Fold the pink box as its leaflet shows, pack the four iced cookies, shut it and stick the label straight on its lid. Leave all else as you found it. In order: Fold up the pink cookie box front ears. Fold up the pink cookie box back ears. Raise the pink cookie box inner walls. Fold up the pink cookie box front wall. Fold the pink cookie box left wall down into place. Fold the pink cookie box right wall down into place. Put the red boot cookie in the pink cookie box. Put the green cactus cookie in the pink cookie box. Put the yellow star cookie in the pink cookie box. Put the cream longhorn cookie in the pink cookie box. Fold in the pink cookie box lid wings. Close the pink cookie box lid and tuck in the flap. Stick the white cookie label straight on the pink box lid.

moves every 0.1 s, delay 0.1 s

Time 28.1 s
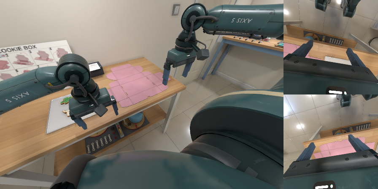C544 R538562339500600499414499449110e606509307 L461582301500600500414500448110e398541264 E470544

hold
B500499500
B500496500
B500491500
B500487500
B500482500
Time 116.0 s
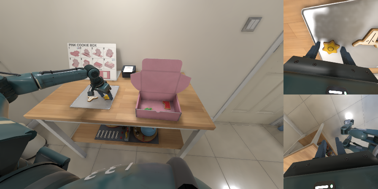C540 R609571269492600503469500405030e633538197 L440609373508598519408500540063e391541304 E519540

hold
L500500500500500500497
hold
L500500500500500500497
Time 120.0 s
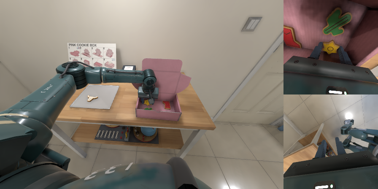C540 R609571269492600503469500405030e633538197 L510609360502598521401500511051e437543330 E519540

hold
hold
L500498500
L500487499e500489501
L501474498
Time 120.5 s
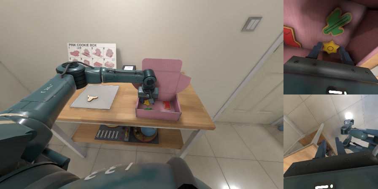C540 R609571269492600503469500405030e633538197 L510607360502598521401500511058e437541329 E519540

L502460497
L501453496
L493452495500498500500
L481460494500497501500
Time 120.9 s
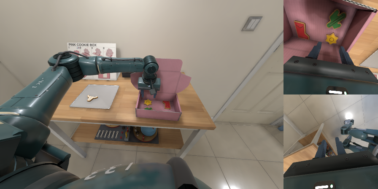C540 R609570269492600503469500405030e633538197 L511591359503598521401500511058e437535329 E519540

L465475494500495501500
L453491494500493500500e458494488
L446499494499492500500
L445499494499492500500
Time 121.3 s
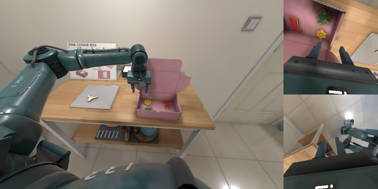C540 R609571269492600503469500405030e633538197 L495582356501598521400500503058e425530326 E519540

L445500495500492500500
L445501498500492500500
L445503502500492501500
L447505505500492501500
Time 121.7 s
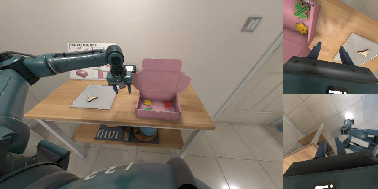C540 R609571269492600503469500405030e633538197 L472582354499598521400501491058e405532317 E519540

L447507509500492500500e469505473
L448507513500493500500e473504474
L448507514500493501500e477505476
L448508514500492501500e480507477
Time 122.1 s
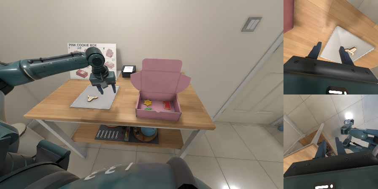C540 R609571269492600503469500405030e633538197 L450585358496598521402500481058e392535305 E519540

L448509515500492500500e484504479
L449509515500492500500
L449508515500492500500
L451508513500493500500
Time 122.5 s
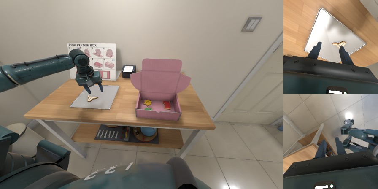C540 R609571269492600503469500405030e632538197 L426589365494598520405500468058e383537295 E519540

L468505508500495500500
L489501503
L500500501500500501500
hold
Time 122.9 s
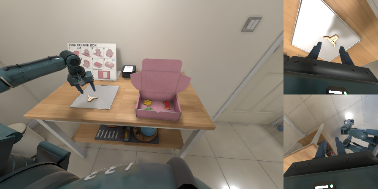C540 R609571269492600503469500405030e632538197 L417590367493598519407500464058e382538292 E519540

L500502500500500500522
L500508502
L499516503500501500500
L498521505
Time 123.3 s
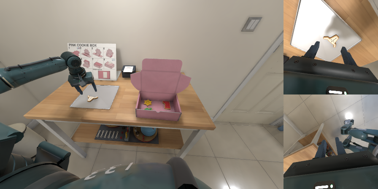C540 R609571269492600503469500405030e633538197 L417593367493598519407500464075e382538293 E519540

L498522505
L498522505500501500500
L498521504
L498517503
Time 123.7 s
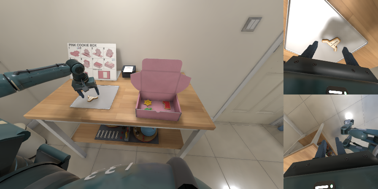C540 R609571269492600503469500405030e632538197 L416602369493598519406500466080e383539294 E519540

L499513503
L499512503
L499511502
L500507501
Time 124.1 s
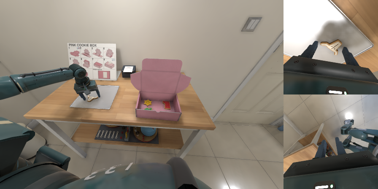C540 R609571269492600503469500405030e633538197 L416608371493598519406500466080e384541295 E519540

L500502500
hold
hold
L500500500500500500497
hold
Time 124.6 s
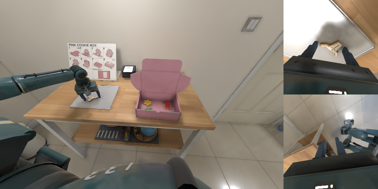C540 R609571269492600503469500405030e633538197 L416609371493598519406500466079e384541296 E519540

L500500500500500500497
hold
L500500500500500500497
hold
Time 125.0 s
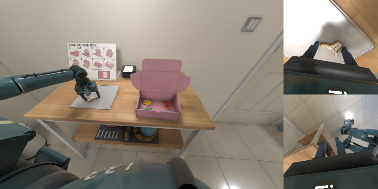C540 R609571269492600503469500405030e633538197 L416609371493598519406500466074e384541296 E519540

L500500500500500500497
hold
L500500500500500500497
hold
hold
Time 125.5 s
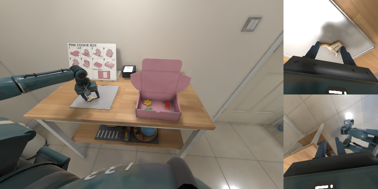C540 R609571269492600503469500405030e633538197 L416609371493598519406500466067e384541296 E519540

hold
L500500500500500500497
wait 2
L503478495
L508458490500501500500
L523455486501503500500
L538467484500504500500
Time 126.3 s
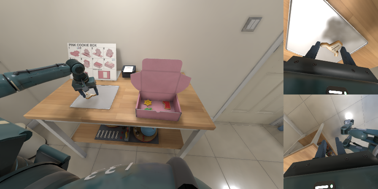C540 R609571269492600503469500405030e633538197 L418598368493598520406500467067e383540294 E519540

L548478484499505500500e509492513
L552484485500506500500e514490518
L553488484500507500500
L553489484500507500500
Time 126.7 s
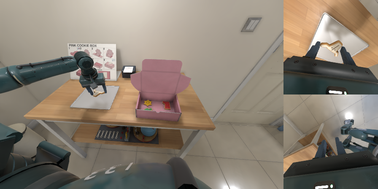C540 R609571269492600503469500405030e633537197 L438589362494598521403500474067e386537298 E519540

L554488484499506500500
L554489485499506500500
L554490485500507500500
L554492486500507499500e531491525
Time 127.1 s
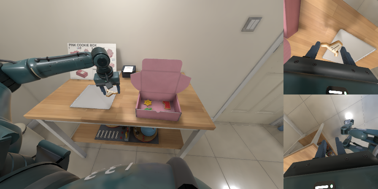C540 R609571269492600503469500405030e632538197 L463584355496598521401499485067e398533311 E519540

L555495487500506499500e537490526
L555497488500506500500
L556499488500507500500
L557500489500507499500
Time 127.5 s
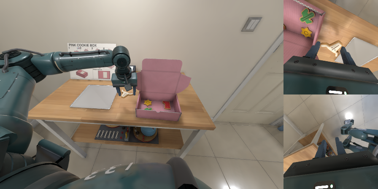C540 R609571269492600503469500405030e633538197 L487582350498598521400499494067e415530322 E519540

L557501489500506499500
L556501489500506500500e550496515
L556501490500507500500e551494511
L556501490500507499500
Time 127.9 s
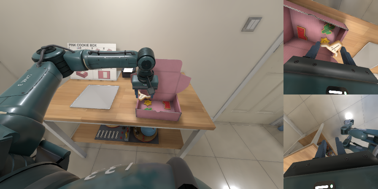C540 R609571269492600503469500405030e633538197 L507582346500598521400499502067e430530327 E519540

L554505489500506499500
L548512489500505500500
L532527492500504500500
L515541495e514519501
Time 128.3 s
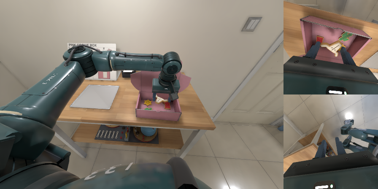C540 R609571269492600503469500405030e632538197 L529586342501598521400499510067e451530330 E519540

L504547497e505521501
L501544497e503521501
L500534497e502518500
L500523498e500510500
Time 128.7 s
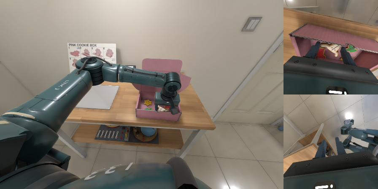C540 R609571269492600503469500405030e632538197 L531604340502598520401499511067e456539330 E519540

L500512499e499505500
hold
hold
hold
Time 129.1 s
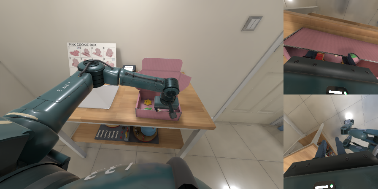C540 R609570269492600503469501405030e633538197 L531608340502598521401500511067e456541330 E519540

L500500500500500500507
hold
hold
hold
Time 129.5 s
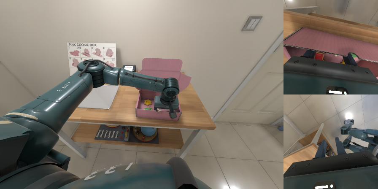C540 R609570269492600503469500405030e633538197 L531608340502598521401500511074e456541330 E519540

L500498500
L500486501
L499471502
L498457503
L496449503
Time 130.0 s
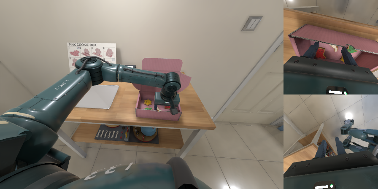C540 R609570269492600503469500405030e633538197 L531600340502598521401500511074e455538330 E519540

L486451500500502500500e484474499
L473458495499504501500e472476498
L459471490498506501500
L450482486497507501500
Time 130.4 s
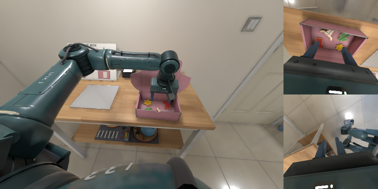C540 R609571269492600503469500405030e633538197 L521580339503598519401500516074e444527329 E519540

L445487485497508501500
L445489484497508501500
L445489484497508501500
L449489485497508501500e449499480
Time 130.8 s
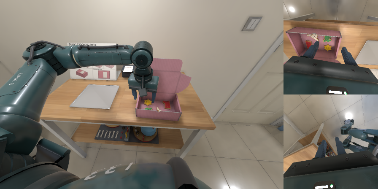C540 R609570269492600503469500405030e633538197 L501575333504599516403500526074e427527326 E519540

L467493490
L487498496
hold
hold
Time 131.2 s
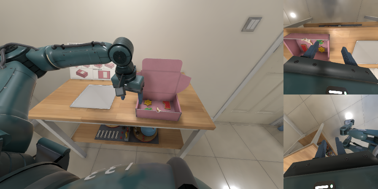C540 R609571269492600503469500405030e632538197 L490573329505599514405500531074e413527320 E519540

L500500500
hold
B500498505
B499492518
B499484537
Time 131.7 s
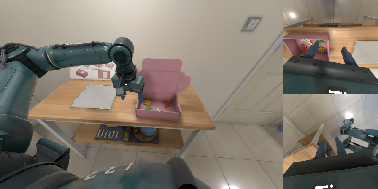C540 R609571269492600503469500405030e633538197 L490573329504599513405500531074e413527320 E519540

B499477553
B499474561
B498474560
B498478552
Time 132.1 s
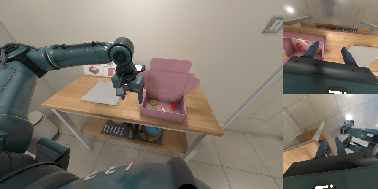C540 R609571269492600503469500405030e634538199 L490573329504599513405500531074e412527318 E519540

B499484537
B500492518
hold
hold
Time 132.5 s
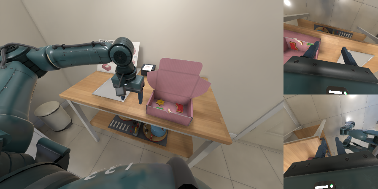C540 R609571269492600503469500405030e632538197 L490573329504599513405500531074e413527321 E519540

hold
hold
hold
R495498514 L501497509500508500460
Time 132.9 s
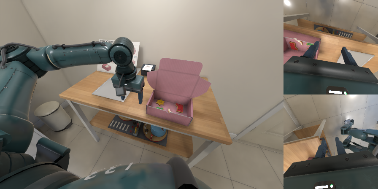C540 R609571269492600503469500405030e633538197 L490573329504599513405500531074e413527320 E519540

R489495528 L503494517500516500460
R486494536500501501500 L504493522500520500460
R487494536 L504493522500521500464
R487495535 L503492521500521500500
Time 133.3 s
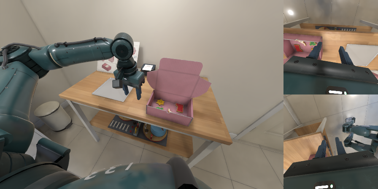C540 R604569281491600503468500405030e635539213 L491571337507599512416500554047e413528321 E519540

R487495535 L503492522500521500500
R487495535500501501500 L503493522500521500500
R487494535 L503493521500520500500
R487494535 L503493520500520500500
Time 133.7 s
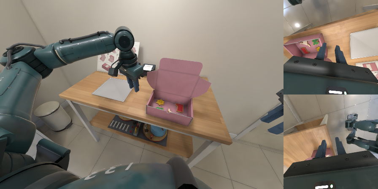C540 R599567294490599503467500406030e634539226 L492568345510599509433500574029e415528322 E519540

R487494535501500500500e491495535 L503493521500520500500
R487495535e490494533 L504492521501521500500e508496503
R487494534501501501500e489493531 L503492521501520500500
R487494534e488489529 L504492521500520500500
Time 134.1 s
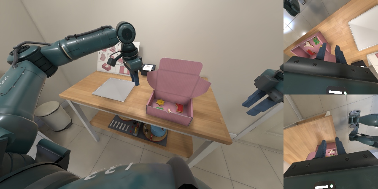C540 R594564309490599503467500406030e631537242 L493565354512599506457500590029e418528323 E519540

R487494535e486486529 L504493521500520500500
R488494536 L506492521500521499500
R489494535501501501500 L508493521500521500500
R491493535 L512493522501521500500
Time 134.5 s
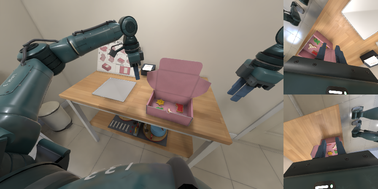C540 R588562325488599504466500406030e623532258 L496561364514599501489501599029e426527326 E519540

R492493535 L515493522501520500500
R493493536 L519492523500520500500
R495492536501501500500 L523492524500520500500
R497491536501501501500 L526491524501521500500
